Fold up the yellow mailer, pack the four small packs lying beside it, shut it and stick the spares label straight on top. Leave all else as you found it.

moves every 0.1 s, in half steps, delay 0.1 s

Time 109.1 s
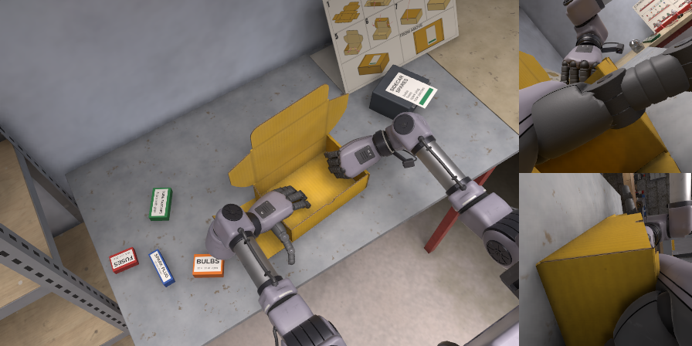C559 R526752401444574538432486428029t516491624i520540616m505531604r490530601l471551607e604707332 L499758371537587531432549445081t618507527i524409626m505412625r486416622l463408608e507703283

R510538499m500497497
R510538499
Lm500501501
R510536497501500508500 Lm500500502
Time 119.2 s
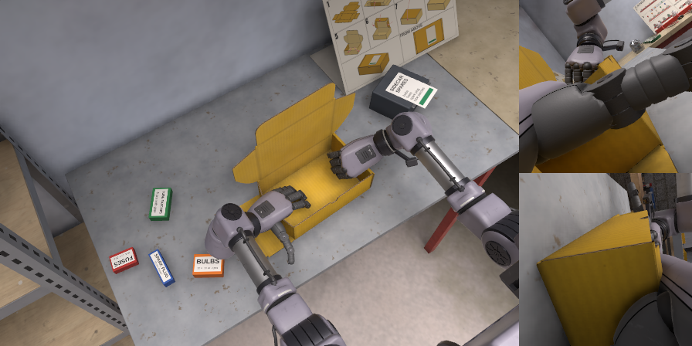C559 R529753402450578538430489430051t512467612i520534592m505531598r490529596l471551607e604708331 L499758371538587530432549445081t618507527i524409626m505412625r486416622l463408608e506703283

R508508497
R508506499t500499499i500497495 Lm500502501
hold
R508508499 Lm500503502
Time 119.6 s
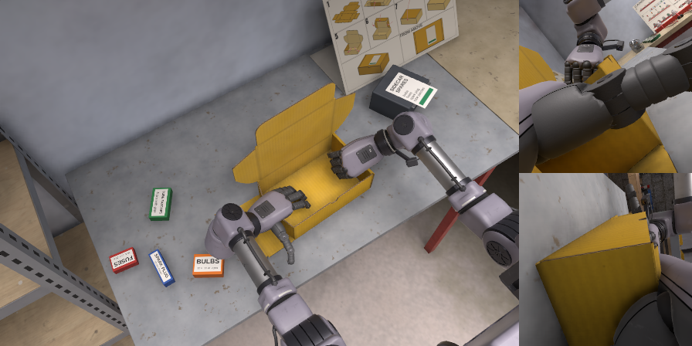C559 R529753402449577538430488430051t512466611i520534591m505531598r490529597l471551607e605708332 L499758371538587530432549445081t618507527i524409626m505412625r486416622l463408608e507703283

L512524489
Ri500497495m500502498r500502498 L512526489
Rt500499499i500496492m500497493r500496492
Rt500499498
Ri500496492r500496495 Lm500502500
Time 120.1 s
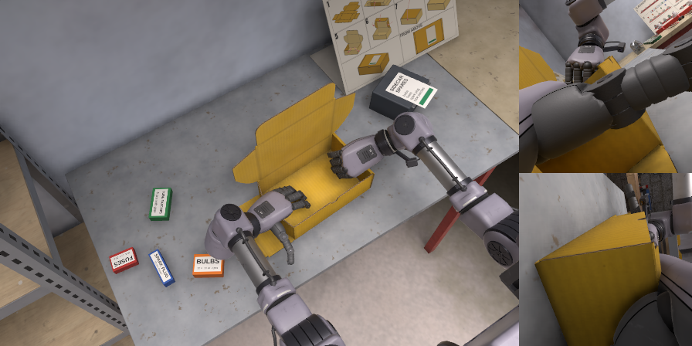C559 R528753402448576538430487430052t513465610i520534590m505531595r490529594l471551607e605708332 L499758371539587531433549445081t618507527i524409626m505412626r486416622l463408608e506703283

Lm500501499
Rt499501501r500497496
Lm500501499
hold
